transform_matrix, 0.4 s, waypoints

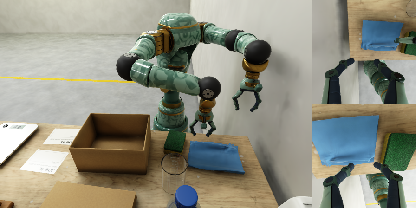R 426 -263 76, 0 0 -100, -75 -66 0, 32, tips 0 -22 96, 0 21 97. L 492 -145 162, 16 -19 -97, -75 -66 1, 32, tips 0 22 97, 0 -21 97. Camera 681 -649 490, -66 51 -55, 62 78 -2
right matrix: 0.662 -0.749 0.003 0.426 -0.749 -0.662 0.000 -0.263 0.002 -0.002 -1.000 0.076; gripper: 0.032; thumb: 0.000 -0.022 0.096; index: 0.000 0.021 0.097
left matrix: 0.641 -0.751 0.157 0.492 -0.726 -0.660 -0.194 -0.145 0.249 0.010 -0.968 0.162; gripper: 0.032; thumb: 0.000 0.022 0.097; index: 0.000 -0.021 0.097

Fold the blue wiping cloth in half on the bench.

right matrix: 0.669 -0.744 -0.002 0.424 -0.744 -0.669 -0.007 -0.260 0.004 0.006 -1.000 0.071; gripper: 0.021; thumb: 0.000 -0.012 0.096; index: 0.000 0.016 0.097
left matrix: 0.646 -0.745 0.166 0.491 -0.719 -0.667 -0.195 -0.148 0.255 0.007 -0.967 0.146; gripper: 0.024; thumb: 0.000 0.017 0.097; index: 0.000 -0.016 0.097
